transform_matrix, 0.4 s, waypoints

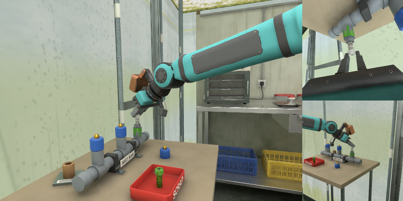R 619 -158 149, 75 -21 -63, 27 96 0, 20. Camera 192 473 277, 49 -86 -10, -87 -49 -3
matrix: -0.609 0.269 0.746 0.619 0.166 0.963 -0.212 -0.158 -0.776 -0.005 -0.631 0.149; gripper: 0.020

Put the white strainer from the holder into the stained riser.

matrix: -0.610 0.269 0.746 0.619 0.167 0.963 -0.211 -0.158 -0.775 -0.005 -0.632 0.122; gripper: 0.011
